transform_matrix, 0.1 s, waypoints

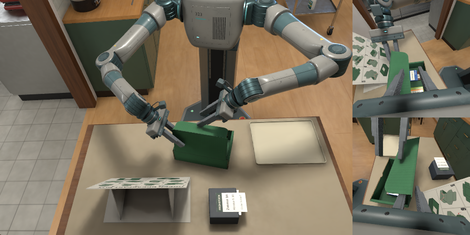R 699 -4 170, -2 64 -77, 100 4 1, 26. L 620 66 240, 3 -67 -74, -100 -3 -1, 49. Base. Camera 1316 251 1138, -58 -25 -77, -28 96 -10
right matrix: -0.040 0.999 -0.019 0.699 0.769 0.043 0.638 -0.004 0.638 0.011 -0.770 0.170; gripper: 0.026
left matrix: 0.020 -0.999 0.030 0.620 -0.741 -0.035 -0.671 0.066 0.672 -0.009 -0.741 0.240; gripper: 0.049
base: 0.000 0.000 0.000

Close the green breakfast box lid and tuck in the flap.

right matrix: -0.040 0.999 -0.022 0.699 0.768 0.045 0.638 -0.003 0.639 0.009 -0.769 0.170; gripper: 0.050
left matrix: 0.024 -0.999 0.024 0.621 -0.743 -0.034 -0.669 0.066 0.669 -0.001 -0.743 0.238; gripper: 0.050
base: 0.000 0.000 0.001
